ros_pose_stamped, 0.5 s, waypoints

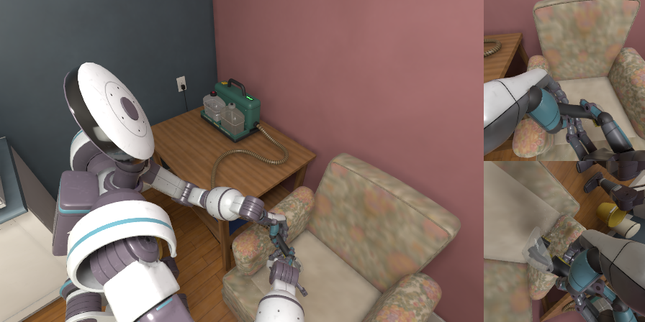R 611 -185 744, 80 50 -32, -53 36 -77, 31, tips 23 30 153, 29 83 154, 6 80 153. L 602 -142 783, 1 -46 -89, -88 -43 21, 25, tips 20 -32 153, 30 -80 154, 5 -76 155. Base. Camera 198 -586 1797, 32 66 -68, 90 -43 0
right_pose: {position: {x: 0.6109, y: -0.1853, z: 0.7436}, orientation: {x: -0.556, y: 0.593, z: -0.112, w: 0.571}}
right_gripper: {position: 0.0314}
right_thumb: {thumb_x: 0.0227, thumb_y: 0.0296, thumb_z: 0.1529}
right_index: {index_x: 0.0295, index_y: 0.0833, index_z: 0.1539}
right_middle: {middle_x: 0.0061, middle_y: 0.0796, middle_z: 0.1526}
left_pose: {position: {x: 0.6020, y: -0.1418, z: 0.7829}, orientation: {x: 0.837, y: -0.494, z: 0.124, w: 0.201}}
left_gripper: {position: 0.0252}
left_thumb: {thumb_x: 0.0203, thumb_y: -0.0320, thumb_z: 0.1526}
left_index: {index_x: 0.0295, index_y: -0.0795, index_z: 0.1543}
left_middle: {middle_x: 0.0055, middle_y: -0.0757, middle_z: 0.1546}
base: {forward: 0.0000, left: 0.0000, turn_left: 0.000}

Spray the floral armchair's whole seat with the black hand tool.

right_pose: {position: {x: 0.6282, y: -0.2404, z: 0.7404}, orientation: {x: -0.589, y: 0.579, z: -0.146, w: 0.544}}
right_gripper: {position: 0.0166}
right_thumb: {thumb_x: 0.0244, thumb_y: 0.0651, thumb_z: 0.1414}
right_index: {index_x: 0.0293, index_y: 0.0591, index_z: 0.1459}
right_middle: {middle_x: 0.0067, middle_y: 0.0738, middle_z: 0.1505}
left_pose: {position: {x: 0.6195, y: -0.1921, z: 0.7782}, orientation: {x: 0.826, y: -0.484, z: 0.159, w: 0.243}}
left_gripper: {position: 0.0102}
left_thumb: {thumb_x: 0.0264, thumb_y: -0.0667, thumb_z: 0.1407}
left_index: {index_x: 0.0296, index_y: -0.0566, index_z: 0.1461}
left_middle: {middle_x: 0.0065, middle_y: -0.0660, middle_z: 0.1503}
base: {forward: -0.0002, left: 0.0002, turn_left: 0.000}
